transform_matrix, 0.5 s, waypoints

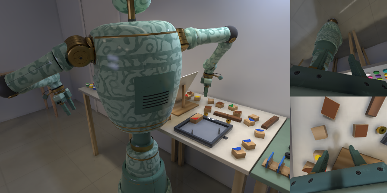R 191 -604 99, 4 6 -100, -76 65 1, 58. L 307 305 143, -16 -30 -94, 87 -50 0, 58. Base. Camera -792 339 628, 84 -39 -38, -44 -90 -4
right matrix: -0.648 -0.761 0.041 0.191 -0.759 0.649 0.057 -0.604 -0.070 0.006 -0.998 0.099; gripper: 0.058
left matrix: 0.469 0.868 -0.164 0.307 0.816 -0.497 -0.296 0.305 -0.338 0.004 -0.941 0.143; gripper: 0.058
base: 0.000 0.000 0.000

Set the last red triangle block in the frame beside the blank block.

right matrix: 0.030 -1.000 -0.007 0.308 -0.992 -0.031 0.124 -0.609 -0.125 0.003 -0.992 0.075
left matrix: 0.466 0.869 -0.165 0.307 0.817 -0.495 -0.295 0.305 -0.338 0.003 -0.941 0.143
base: 0.000 0.000 -0.001
